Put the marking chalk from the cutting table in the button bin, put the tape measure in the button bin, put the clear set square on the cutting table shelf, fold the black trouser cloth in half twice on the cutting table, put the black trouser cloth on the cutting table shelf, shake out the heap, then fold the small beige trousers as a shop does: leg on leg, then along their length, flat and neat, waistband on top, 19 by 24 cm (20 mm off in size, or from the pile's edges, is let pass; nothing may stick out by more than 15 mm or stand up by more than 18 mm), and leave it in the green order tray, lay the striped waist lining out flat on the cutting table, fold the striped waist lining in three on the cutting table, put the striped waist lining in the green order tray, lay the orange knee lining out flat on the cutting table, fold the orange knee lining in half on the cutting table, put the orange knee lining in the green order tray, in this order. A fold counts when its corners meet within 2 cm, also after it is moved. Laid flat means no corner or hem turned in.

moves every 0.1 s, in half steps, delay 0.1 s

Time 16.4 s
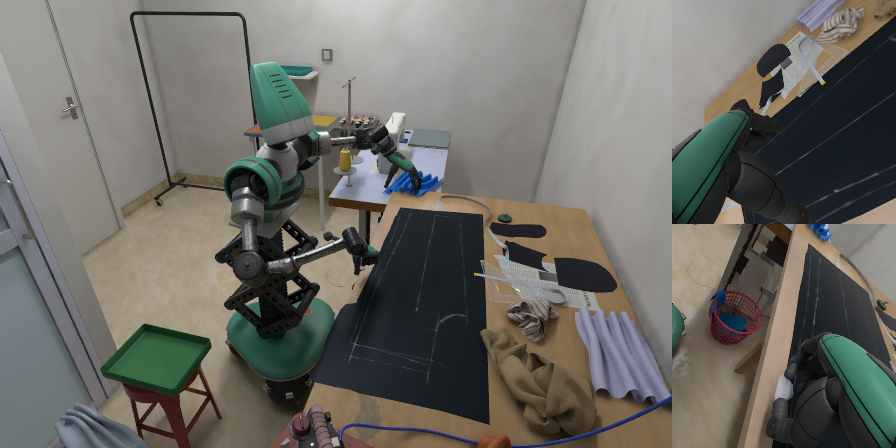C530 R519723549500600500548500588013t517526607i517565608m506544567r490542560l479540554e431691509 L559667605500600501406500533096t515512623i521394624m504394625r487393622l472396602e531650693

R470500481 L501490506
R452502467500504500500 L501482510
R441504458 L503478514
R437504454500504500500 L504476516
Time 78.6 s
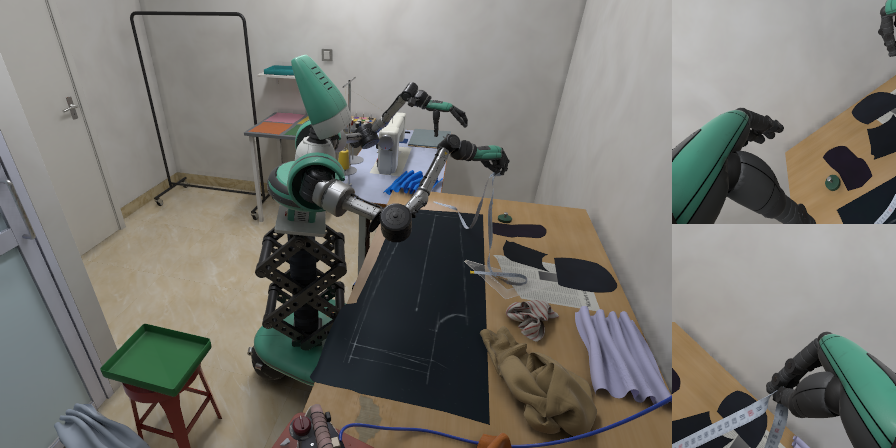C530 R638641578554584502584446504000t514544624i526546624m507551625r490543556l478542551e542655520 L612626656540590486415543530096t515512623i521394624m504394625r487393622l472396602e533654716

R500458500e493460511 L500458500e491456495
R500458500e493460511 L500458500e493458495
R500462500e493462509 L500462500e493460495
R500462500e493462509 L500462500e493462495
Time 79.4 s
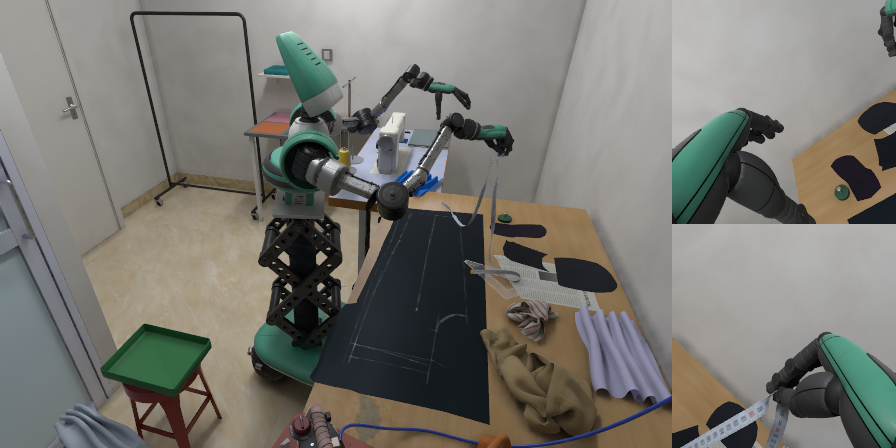C530 R638623578554584502584446504000t514544624i526546624m507551625r490543556l478542551e539639523 L612609656540590486415543530096t515512623i521394624m504394625r487393622l472396602e530635714

R500460500e497462510 L500460500e495460494
R500460500e495464511 L500460500e495460494
R500462500e495464509 L500460500e495458494
R500458500e495462511 L500456500e497458494
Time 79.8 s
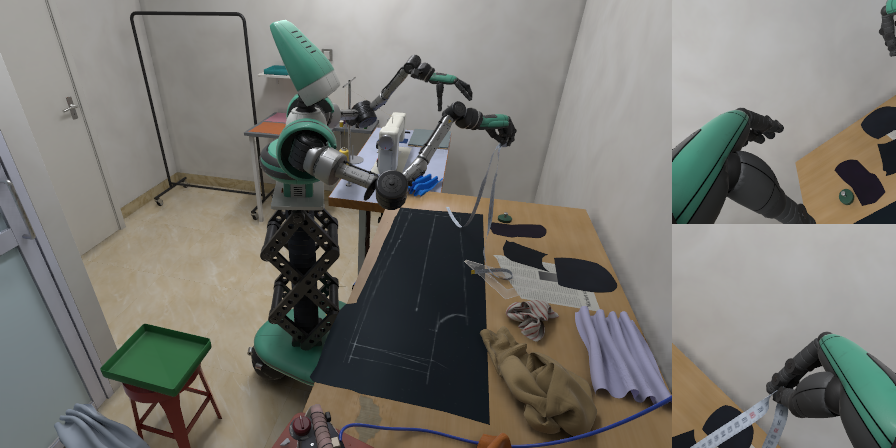C530 R638615578553584502584447504000t514544624i526546624m507551625r490543556l478542551e538631526 L613600656540590486415543530096t515512623i521394624m504394625r487393622l472396602e529627712

R500458500e497464510 L500458500e497458494
R502460500e497466510 L500460500e497460494
R502464500e497468510 L502464500500500502500e497462494
R500466500e495470511 L502466500e497464494
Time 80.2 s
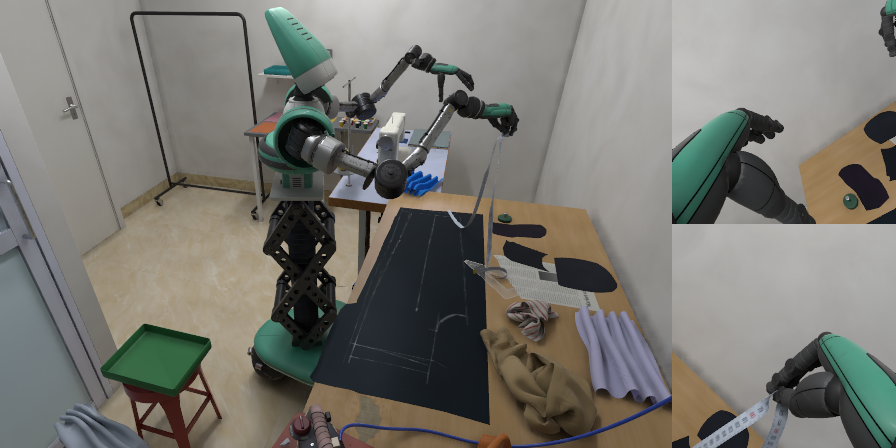C530 R638606578553584502584446504000t514544624i526546624m507551625r490543556l478542551e537623528 L613591656540590486415543530096t515512623i521394624m504394625r487393622l472396602e528618711

R500474500e495476509 L500474500e496472496
R500482500e497486510 L500484500e496484498
Re499500510 L500494500e500496498
hold
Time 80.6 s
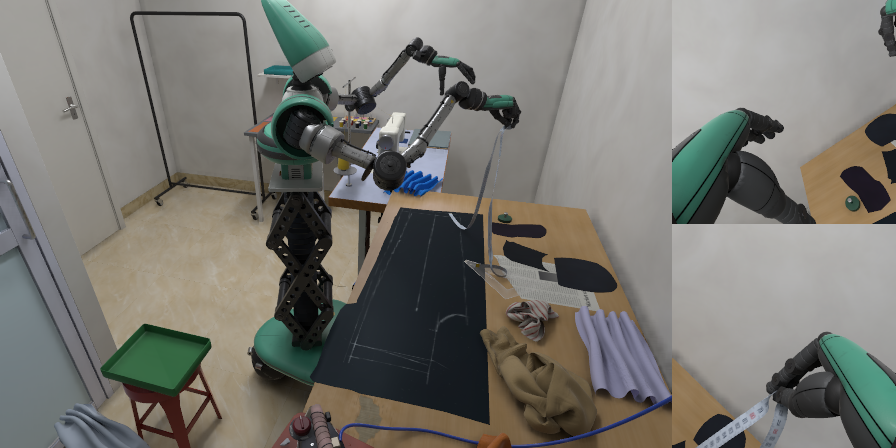C530 R638600578554584502584446504000t514544624i526546624m507551625r490543556l478542551e536618530 L613586656540591486415542530096t515512623i521394624m504394625r487393622l472396602e528612710

hold
R500496498500502500500
hold
R498496500500500500500
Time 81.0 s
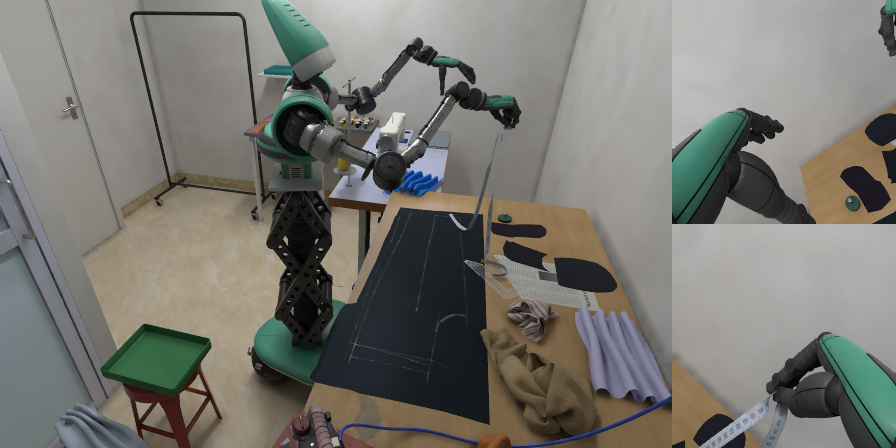C530 R638601578553585502584447504000t514544624i526546624m507551625r490543556l478542551e536619530 L613586656540591486414542530096t515512623i521394624m504394625r487393622l472396602e528612710

hold
R500498500
hold
hold
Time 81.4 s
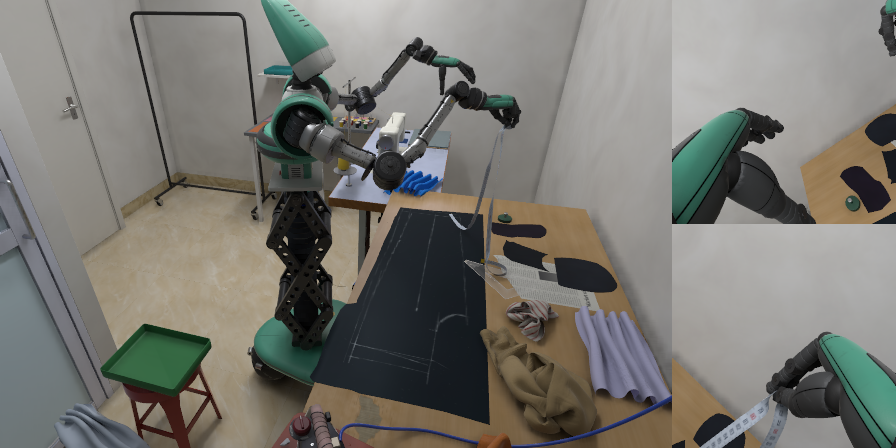C530 R638600578553585502584447504000t514544624i526546624m507551625r490543556l478542551e536619530 L613586656540591486415542530096t515512623i521394624m504394625r487393622l472396602e528612710

hold
hold
hold
hold
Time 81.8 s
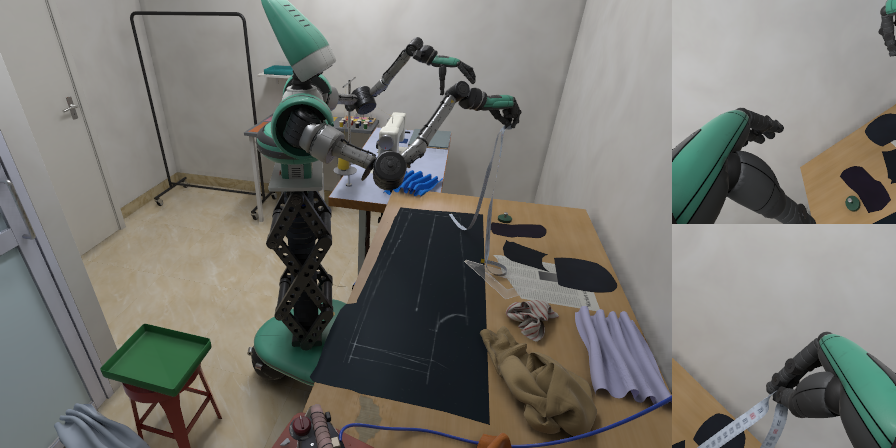C530 R638600578553585502584447504000t514544624i526546624m507551625r490543556l478542551e536619530 L613586656540591486415542530096t515512623i521394624m504394625r487393622l472396602e528612710

hold
hold
hold
hold
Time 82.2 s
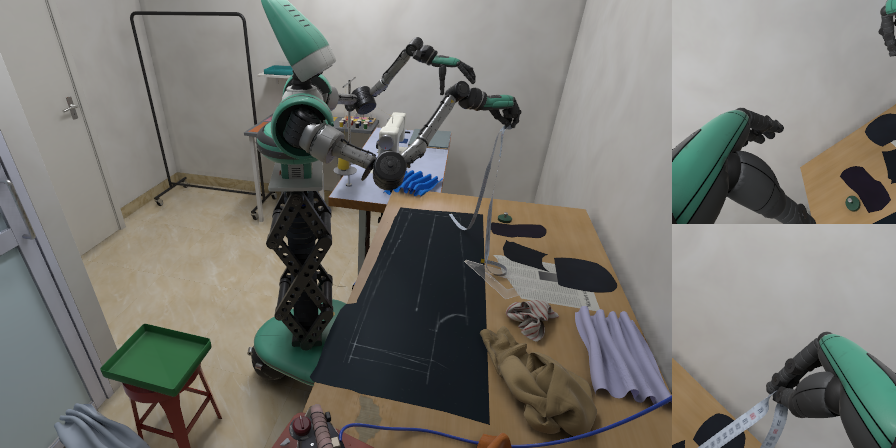C530 R638600578553585502584447504000t514544624i526546624m507551625r490543556l478542551e536619530 L613586656540591486415542530096t515512623i521394624m504394625r487393622l472396602e528612710

hold
hold
hold
hold
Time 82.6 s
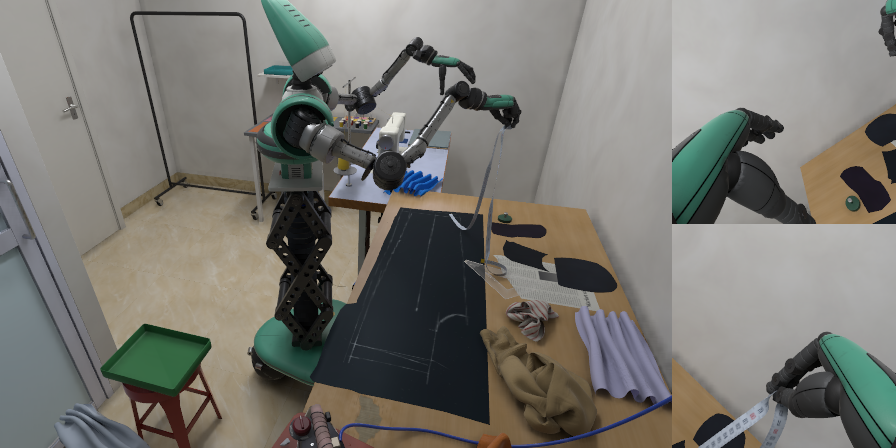C530 R638600578553585502584447504000t514544624i526546624m507551625r490543556l478542551e536619530 L613586656540591486415542530096t515512623i521394624m504394625r487393622l472396602e528612710

hold
hold
hold
hold
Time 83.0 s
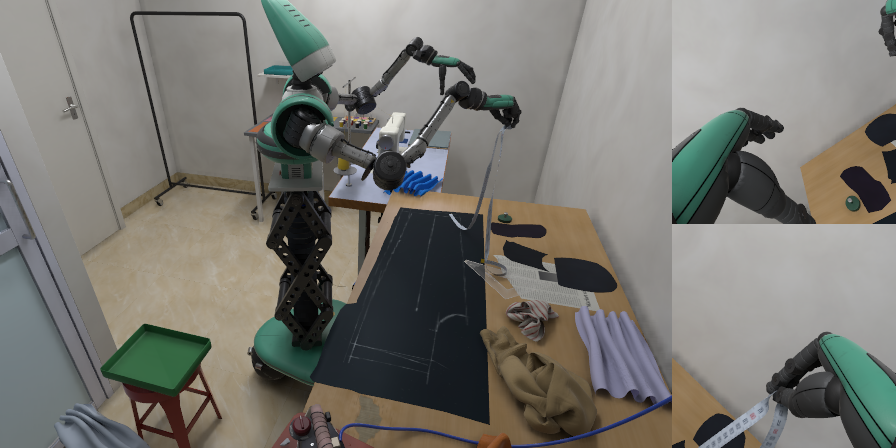C530 R638600578553585502584447504000t514544624i526546624m507551625r490543556l478542551e536619530 L613586656540591486415542530096t515512623i521394624m504394625r487393622l472396602e528612710

hold
hold
hold
hold
hold
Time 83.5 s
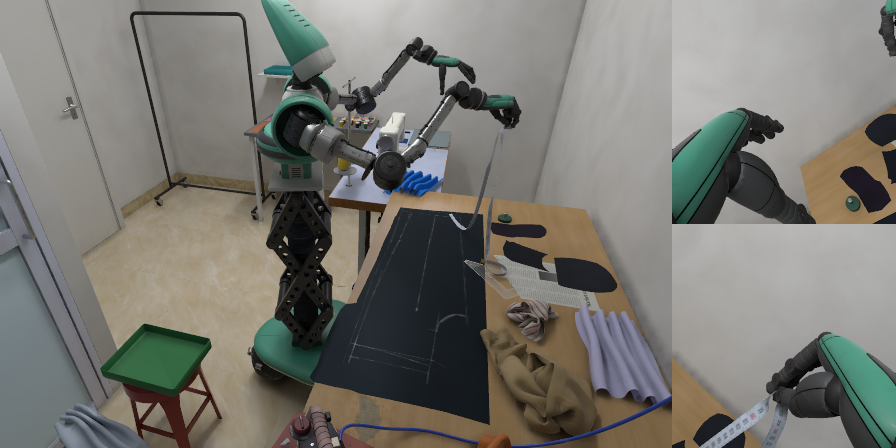C530 R638600578553585502584447504000t514544624i526546624m507551625r490543556l478542551e536619530 L613586656540591486415542530096t515512623i521394624m504394625r487393622l472396602e528612710

hold
hold
hold
hold
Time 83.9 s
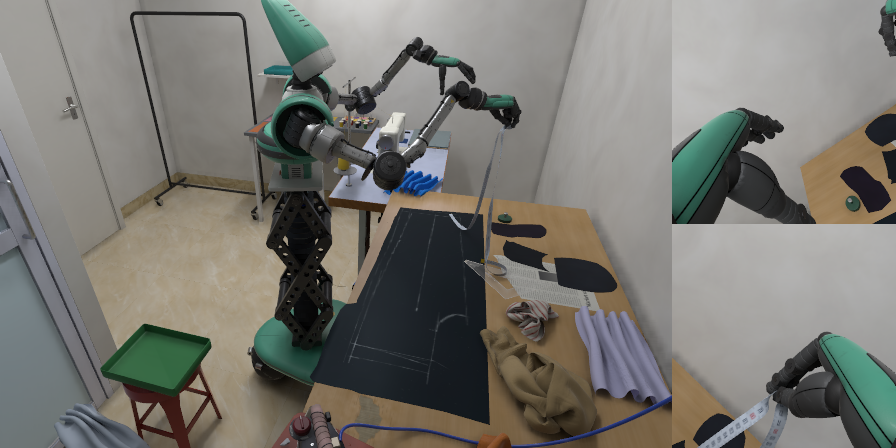C530 R638600578553585502584447504000t514544624i526546624m507551625r490543556l478542551e536619530 L613586656540591486415542530096t515512623i521394624m504394625r487393622l472396602e528612710

hold
hold
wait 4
R498488498500500498500
R498474498501500494500
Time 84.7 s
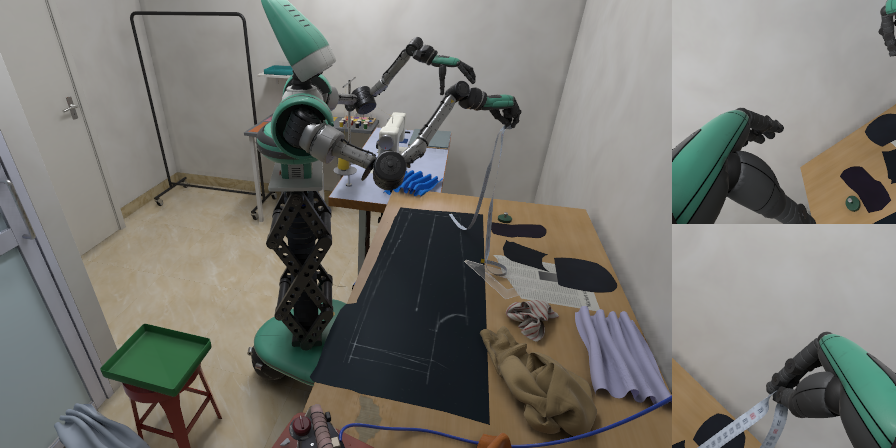C530 R638600578553585502584447504000t514544624i526546624m507551625r490543556l478542551e536619530 L613586656540591486415542530096t515512623i521394624m504394625r487393622l472396602e528612710

R498460496501500490500
R495452494501500488500
R495446494501500486500
R495446494501500486500
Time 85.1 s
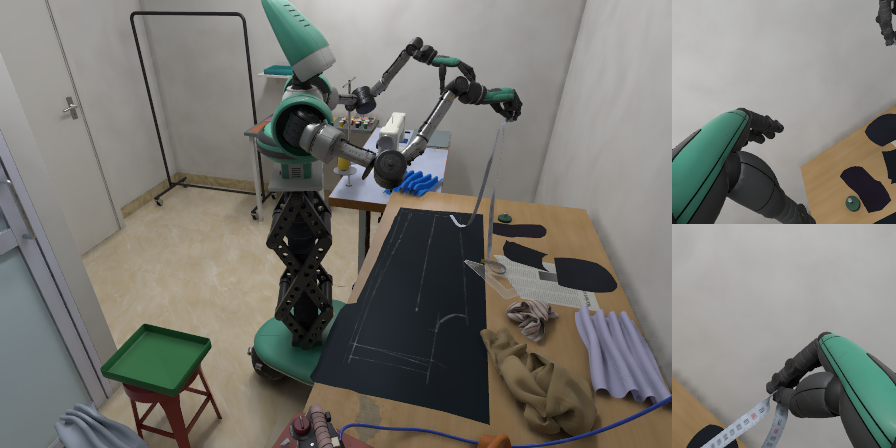C530 R638594578558582502582442504000t514544624i526546624m507551625r490543556l478542551e537617530 L613586656540591486415542530096t515512623i521394624m504394625r487393622l472396602e528612710

R495446494501500486500
R495446494501500486500
R495446494503500486500
R495446494503500486500
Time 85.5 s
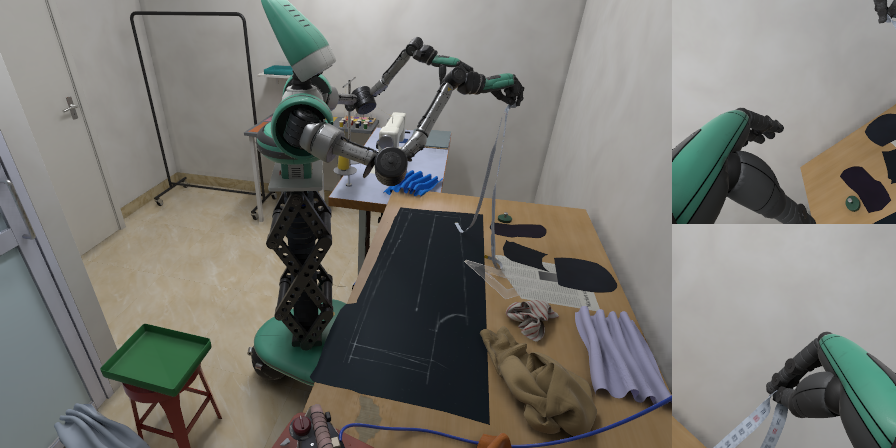C530 R638583576566575502575434504000t514544624i526546624m507551625r490543556l478542551e537615530 L613586656540591486415542530096t515512623i521394624m504394625r487393622l472396602e528612710

R495446494501500486500
R495446494501500486500
R495448494501500486500
R495448494501500486500
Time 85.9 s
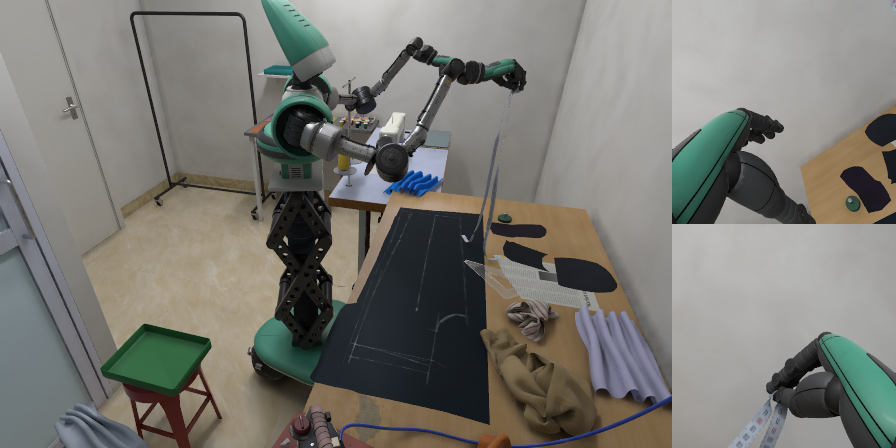C530 R637571575573568503568427503000t514544624i525546624m507551625r490543556l478542551e538612530 L613586656540591486415542530096t515512623i521394624m504394625r487393622l472396602e528612710

R495446494501500486500
R495448494501500486500
R485452496501502488500e501484494
R476456497501504490500
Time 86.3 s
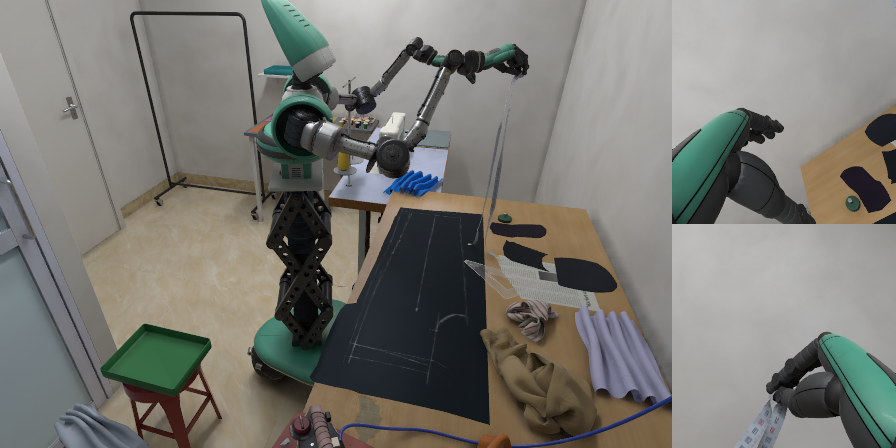C530 R636558574580560503560420503000t514544624i525546624m507551625r490543556l478542551e539609530 L613586656540591486415542530096t515512623i521394624m504394625r487393622l472396602e528612710

R466460500501504492500
R460460502501504492500
R458462502499506492500
R460464502499506492500
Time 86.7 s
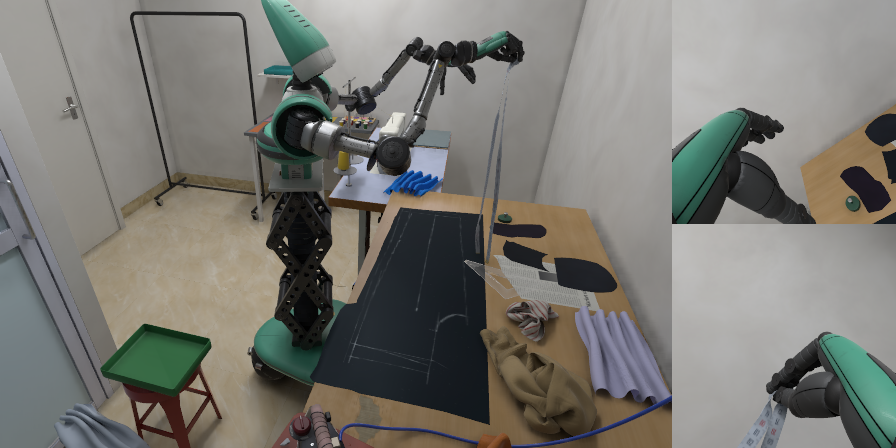C530 R631550574584555502555416501000t514544624i525546624m507551625r490543556l478542551e539607529 L613586656540591486415542530096t515512623i521394624m504394625r487393622l472396602e528612710

R460464502501506492500
R460464502501506492500
R460462502499504492500
R460462502499504494500
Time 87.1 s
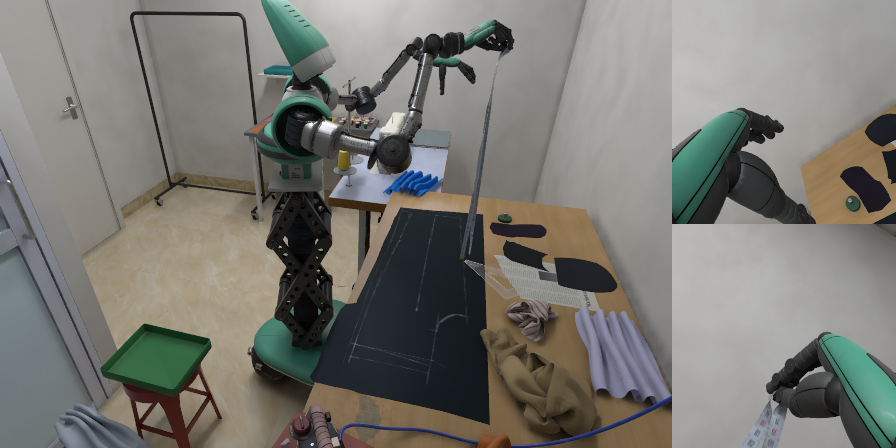C530 R622541574587549498549413499000t514544624i525546624m507551625r490543556l478542551e539605529 L613586656540591486415542530096t515512623i521394624m504394625r487393622l472396602e528612710

R460464502499506494500
R460464502499506492500
R468470503499504494500
R478478502502504496500
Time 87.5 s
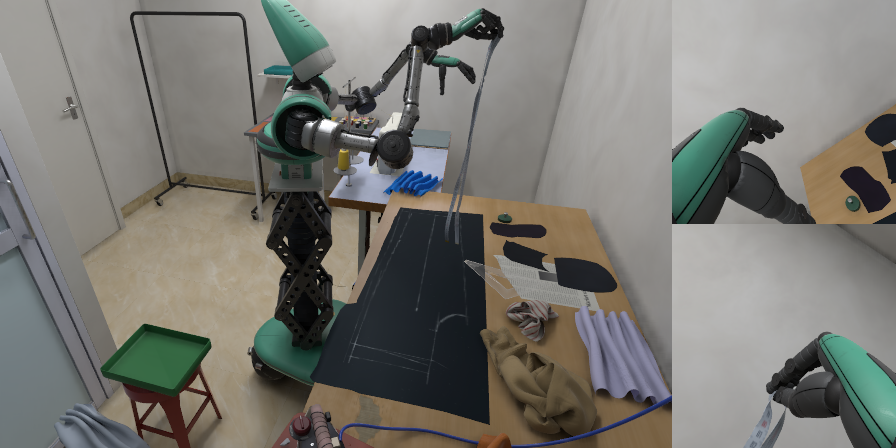C530 R613533575590544494544410498000t514544624i525546624m507551625r490543556l478542551e540602529 L613586656540591486415542530096t515512623i521394624m504394625r487393622l472396602e528612710

R488488501
hold
hold
R500500498
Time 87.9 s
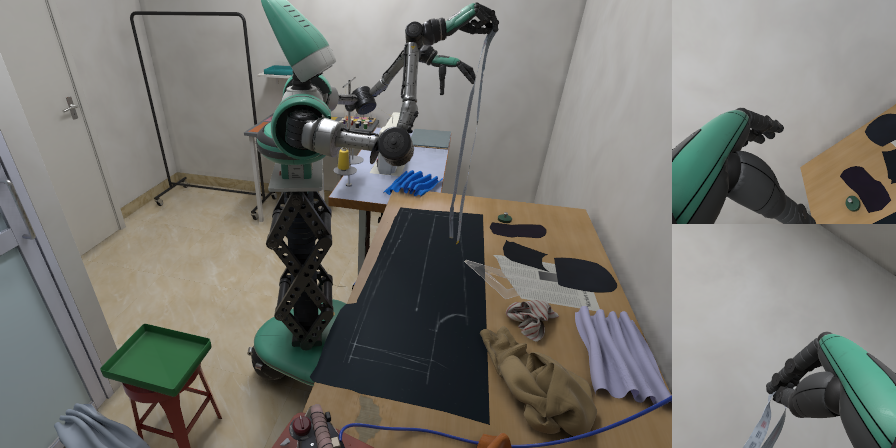C530 R610530575590542493542409496000t514544624i525546624m507551625r490543556l478542551e540600530 L613586656540591486415542530096t515512623i521394624m504394625r487393622l472396602e528612710

hold
hold
hold
hold
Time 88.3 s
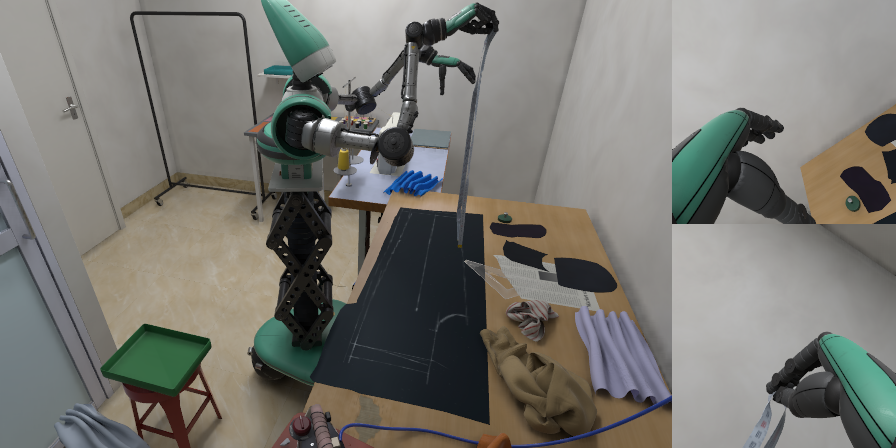C530 R610530575590542493542409496000t514544624i525546624m507551625r490543556l478542551e540600530 L613586656540591486415542530096t515512623i521394624m504394625r487393622l472396602e528612710

hold
hold
hold
hold
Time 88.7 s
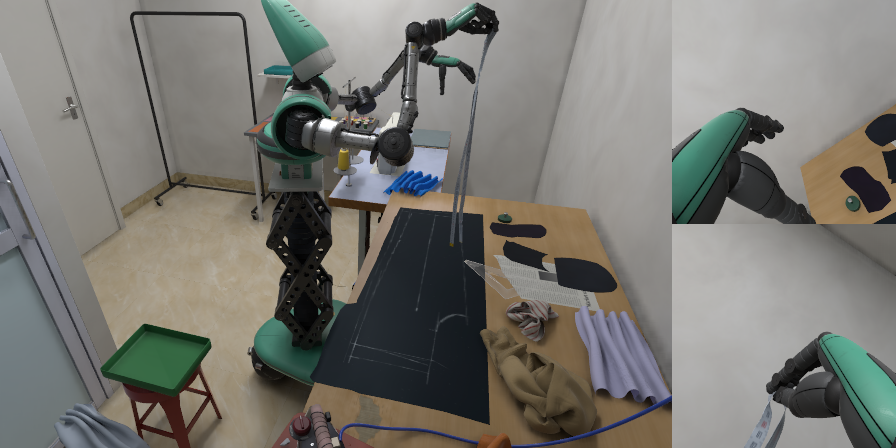C530 R610530575590542493542409496000t514544624i525546624m507551625r490543556l478542551e540600530 L613586656540591486415542530096t515512623i521394624m504394625r487393622l472396602e528612710

hold
hold
hold
hold
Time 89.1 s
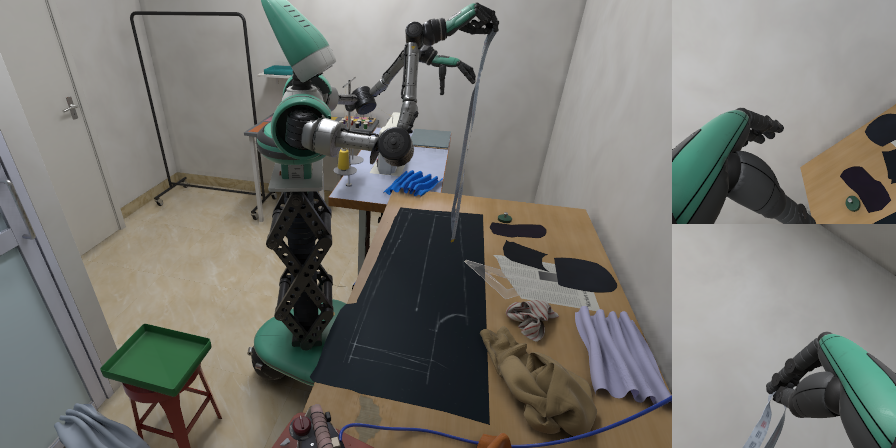C530 R610530575590542493542409496000t514544624i525546624m507551625r490543556l478542551e540600530 L613586656540591486415542530096t515512623i521394624m504394625r487393622l472396602e528612710

hold
hold
hold
hold
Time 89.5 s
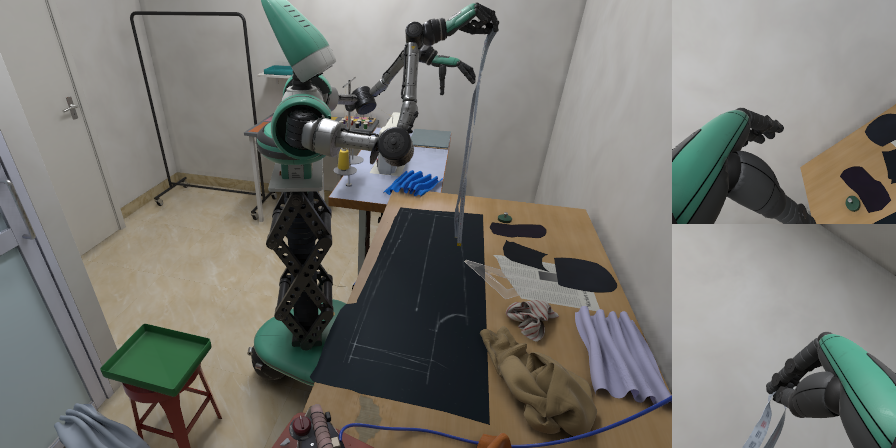C530 R610530575590542493542409496000t514544624i525546624m507551625r490543556l478542551e540600530 L613586656540591486415542530096t515512623i521394624m504394625r487393622l472396602e528612710

hold
hold
L497504490492498503500
L496510478486496503500
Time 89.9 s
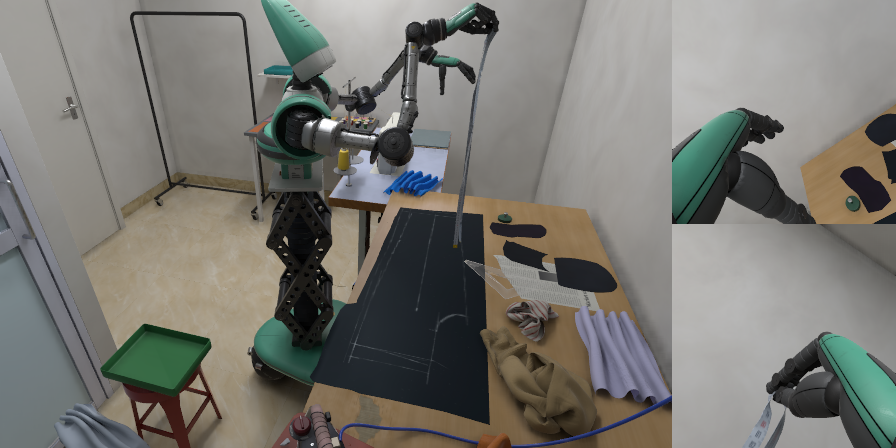C530 R610530575590542493542409496000t514544624i525546624m507551625r490543556l478542551e540600530 L613586656540591486415542530096t515512623i521394624m504394625r487393622l472396602e528612710

L496518466479496506500
L496524458471496509500
L495528452469494509500
L493526452469494509500
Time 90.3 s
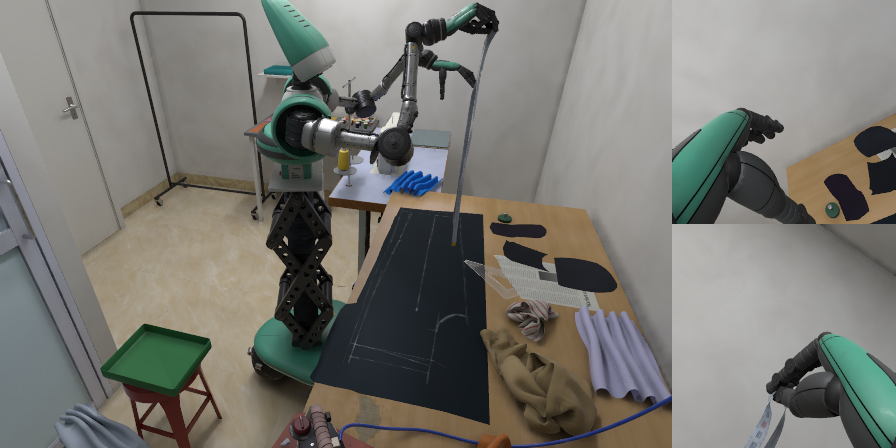C530 R610530575590542493542409496000t514544624i525546624m507551625r490543556l478542551e540600530 L612589649536589473412542522096t515512623i521394624m504394625r487393622l472396602e528616708

L493526452469494509500
L493526452469494509500
L493528452469494511500
L493528452469494511500
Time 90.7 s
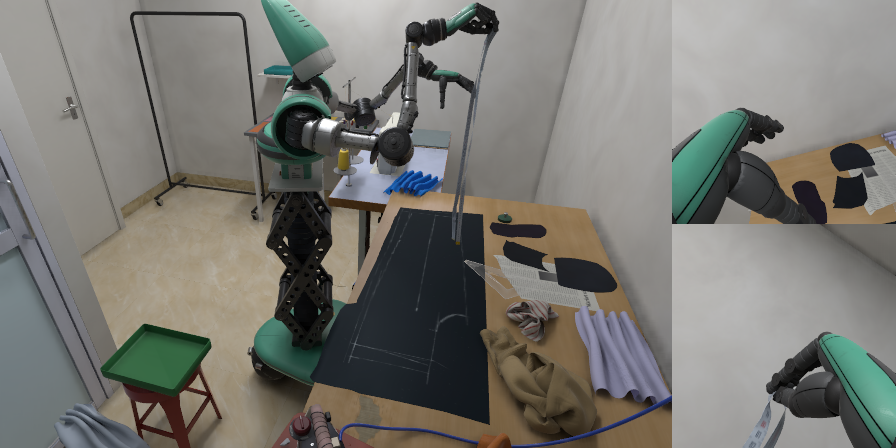C530 R610530575590542493542409496000t514544624i525546624m507551625r490543556l478542551e540600530 L610595638531584455408539508096t515512623i521394624m504394625r487393622l472396602e528624704

L495528452469494509500
L495528452469494509500
L493528452469496509500
L493530452469496509500
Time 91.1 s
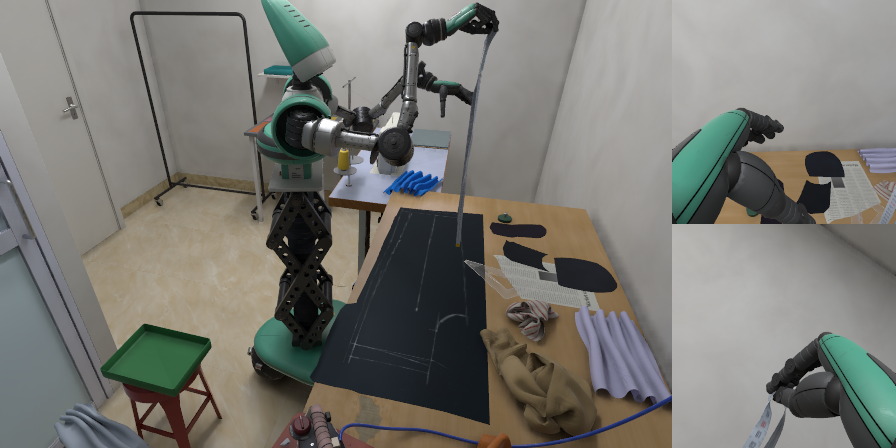C530 R610530575590542493542409496000t514544624i525546624m507551625r490543556l478542551e540600530 L609601627528573438405532496096t515512623i521394624m504394625r487393622l472396602e526632698

L493530452469494509500
L493528450469494509500
L493528450469494509500
L493530450469494509500
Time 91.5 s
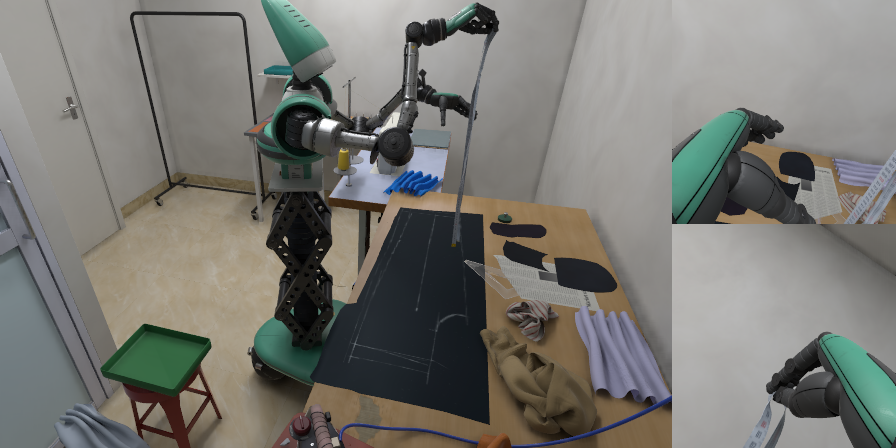C530 R610530575590542493542409496000t514544624i525546624m507551625r490543556l478542551e540600530 L608606617525559424404523486096t515512623i521394624m504394625r487393622l472396602e523641691

L493530450469494511500
L493528450469494511500e474534463
L493528450469494509500e475528472
L491528453469494509500e476524480
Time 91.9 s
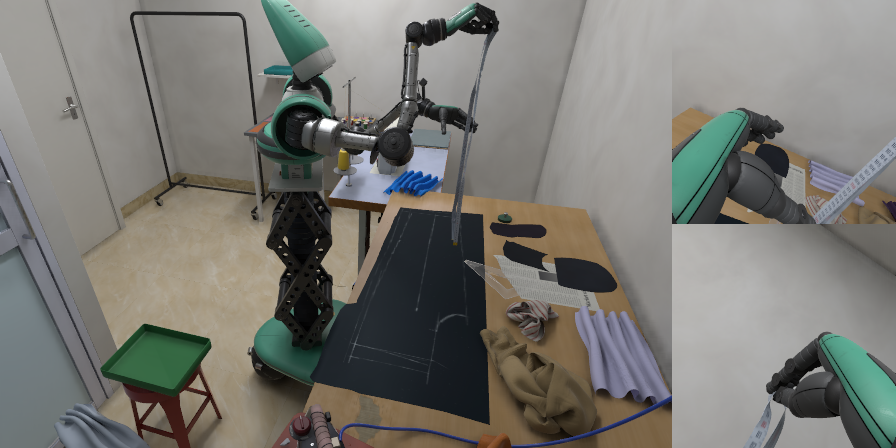C530 R610530575590542493542409496000t514544624i525546624m507551625r490543556l478542551e540600530 L606612606525542413403510477096t515512623i521394624m504394625r487393622l472396602e518649683

L494526462475496507500e482518486
L495518472483496506500e487512489
L496508484490498503500e493506495
hold
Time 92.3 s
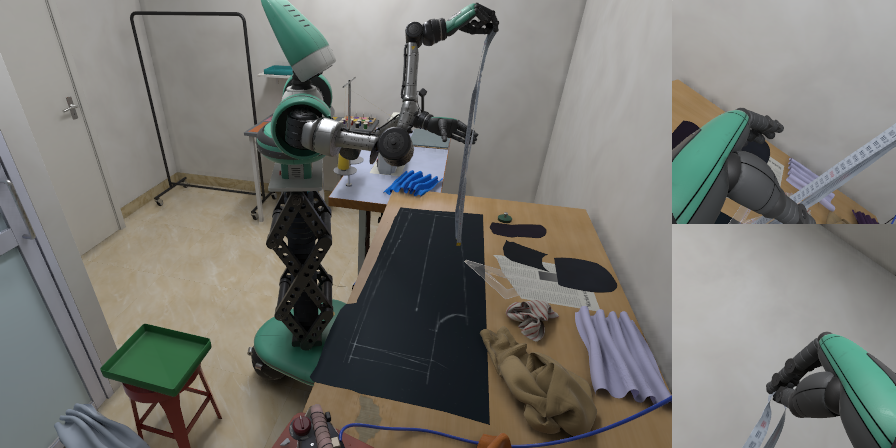C530 R610530575590542493542409496000t514544624i525546624m507551625r490543556l478542551e540600530 L605616598526528408404501473096t515512623i521394624m504394625r487393622l472396602e514653679

L500500500
hold
hold
hold
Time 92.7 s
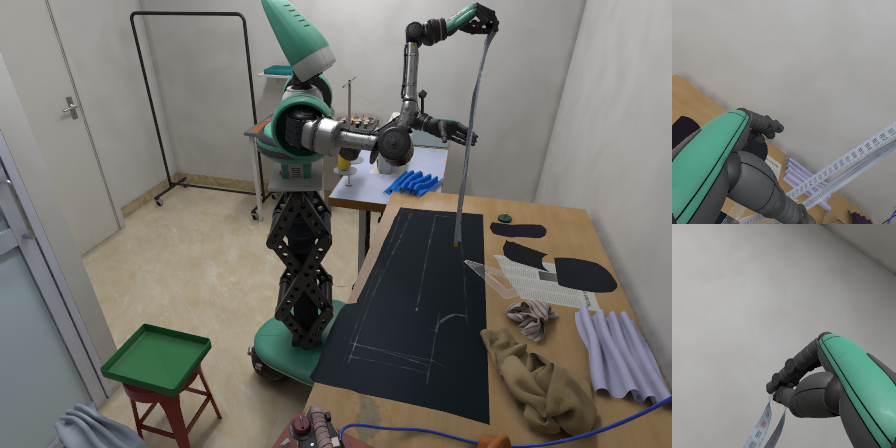C530 R610530575590542493542409496000t514544624i525546624m507551625r490543556l478542551e540600530 L605617596526526407404500473096t515512623i521394624m504394625r487393622l472396602e513654679

hold
hold
hold
hold
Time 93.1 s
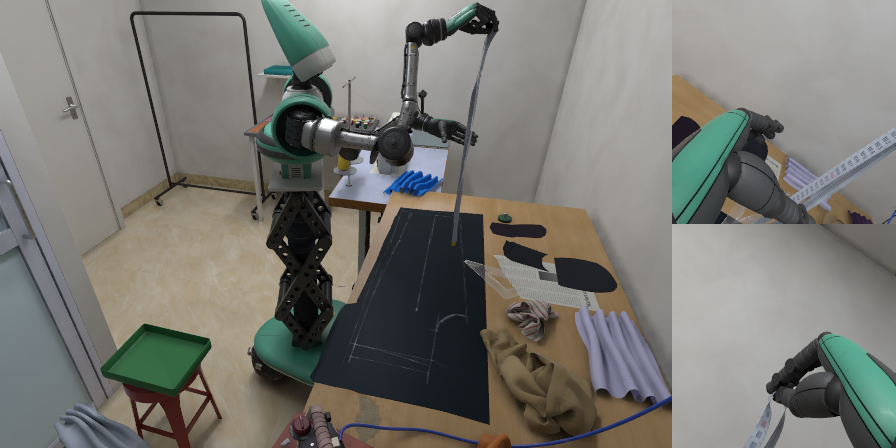C530 R610530575590542493542409496000t514544624i525546624m507551625r490543556l478542551e540600530 L605617596526526407404500473096t515512623i521394624m504394625r487393622l472396602e514654679

hold
hold
hold
hold
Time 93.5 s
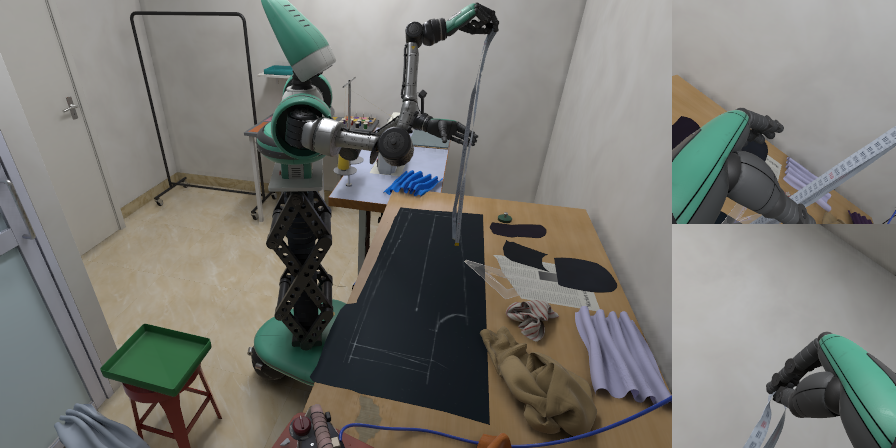C530 R610530575590542493542409496000t514544624i525546624m507551625r490543556l478542551e540600530 L605617596526526407404500473096t515512623i521394624m504394625r487393622l472396602e514654679

hold
hold
hold
hold
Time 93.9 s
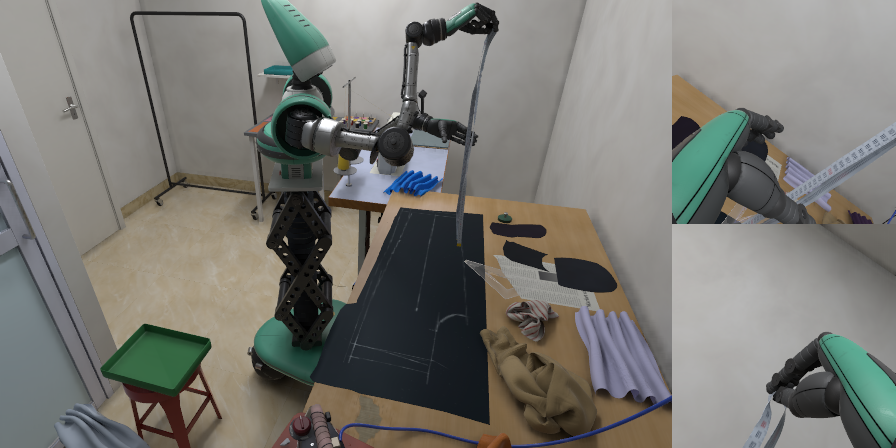C530 R610530575590542493542409496000t514544624i525546624m507551625r490543556l478542551e540600530 L605617596526526407404500473096t515512623i521394624m504394625r487393622l472396602e514654679

hold
hold
hold
hold
